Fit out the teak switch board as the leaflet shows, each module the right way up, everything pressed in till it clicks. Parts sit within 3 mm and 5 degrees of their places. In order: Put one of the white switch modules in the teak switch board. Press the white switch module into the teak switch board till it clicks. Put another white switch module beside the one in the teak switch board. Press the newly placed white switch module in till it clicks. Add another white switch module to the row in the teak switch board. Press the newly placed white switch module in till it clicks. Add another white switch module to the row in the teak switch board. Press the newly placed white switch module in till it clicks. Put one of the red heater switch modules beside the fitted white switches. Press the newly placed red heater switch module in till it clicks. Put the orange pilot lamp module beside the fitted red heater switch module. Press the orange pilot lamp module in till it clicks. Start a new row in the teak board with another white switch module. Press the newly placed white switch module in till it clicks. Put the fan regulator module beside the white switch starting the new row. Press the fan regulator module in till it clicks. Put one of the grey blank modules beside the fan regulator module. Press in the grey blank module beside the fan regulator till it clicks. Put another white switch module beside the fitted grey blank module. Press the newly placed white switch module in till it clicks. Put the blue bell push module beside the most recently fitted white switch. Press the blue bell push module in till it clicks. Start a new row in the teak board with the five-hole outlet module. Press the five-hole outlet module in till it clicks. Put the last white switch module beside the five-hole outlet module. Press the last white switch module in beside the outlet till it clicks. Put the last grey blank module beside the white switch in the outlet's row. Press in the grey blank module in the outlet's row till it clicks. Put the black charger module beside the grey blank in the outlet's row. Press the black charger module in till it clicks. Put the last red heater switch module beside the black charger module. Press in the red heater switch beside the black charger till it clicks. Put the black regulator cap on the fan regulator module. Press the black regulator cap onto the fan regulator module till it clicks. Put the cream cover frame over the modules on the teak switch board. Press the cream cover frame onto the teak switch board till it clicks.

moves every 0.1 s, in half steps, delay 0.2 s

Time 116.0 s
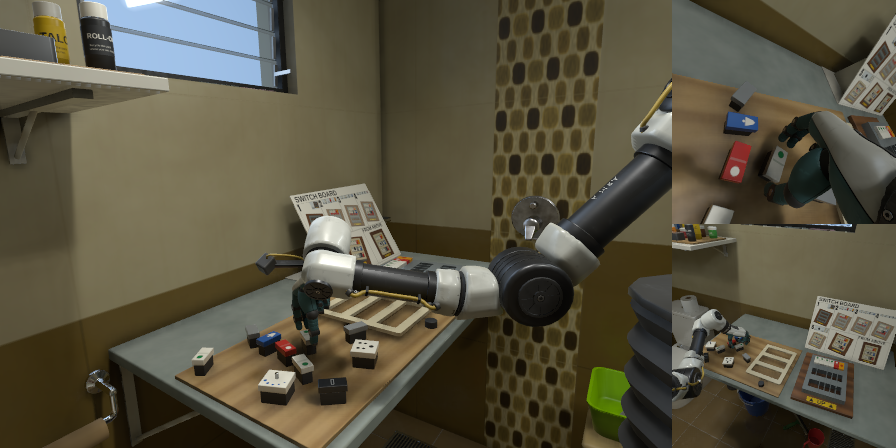C510 R484586432500600500466500594058t515510624i524584626m506583626r490540566l479539560e569551389

hold
R501496498
hold
Rt500512500i500489500m500488500
R501496498
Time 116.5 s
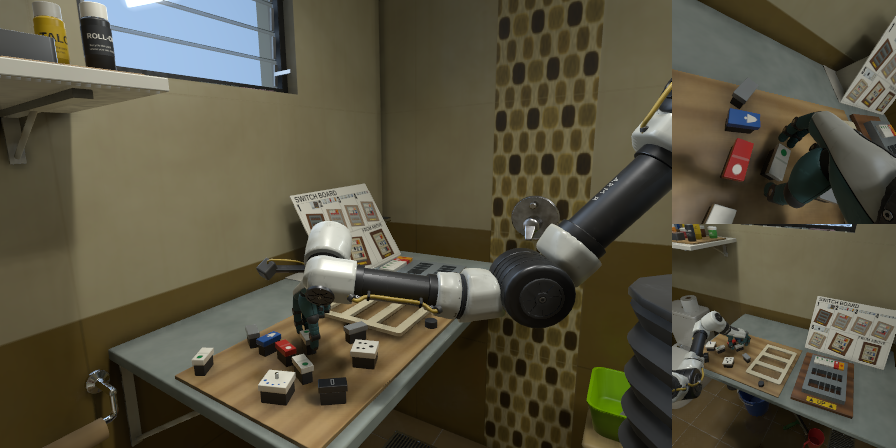C510 R484588432500600500466500594058t515510624i524584626m506583626r490540566l479539560e570551389

Rt500511500i500488500m500489500
R501496498t500499500i500498500m500499500
Rt500509499i499495499m500495498r500501499l500500499
Rt501519496i499492498m500491497r500500497l500500497
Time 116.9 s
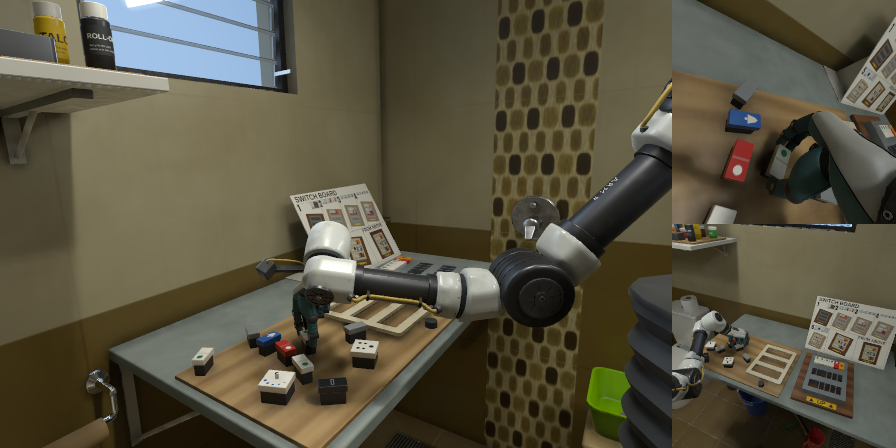C510 R484588432500600500466500594042t515516625i524574626m506574626r490540566l479539560e570551389

Rt502526494i499489497m500488496l501500497
Ri499489497r500500497
R501486498t502526494i499486497m499486496r500500497l501501497
R501466498r500500497
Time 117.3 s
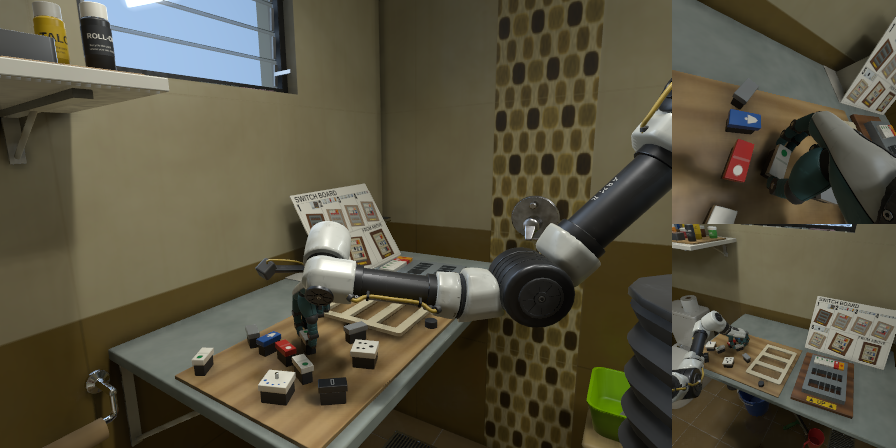C510 R483588432500600500466500594039t515518624i524573625m506573626r490540563l479539557e570551389

R501438498t502526493r500500497l500500498
R503416499500498500500i498487497m500487496r500501497l500500498
R510416516500488500500
R524436543500472500500
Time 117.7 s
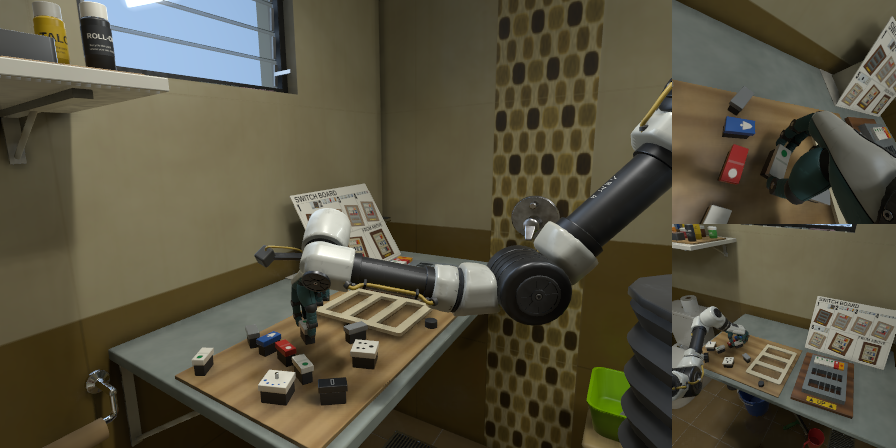C510 R483581432500600500466500594039t515518625i524572625m506572626r490540560l479539554e569550389

R537462573500458500500r499501498l500501499
R543482588500448500500
R545492594500442500500
R546496593500440500500t502526494r500501499l500501499
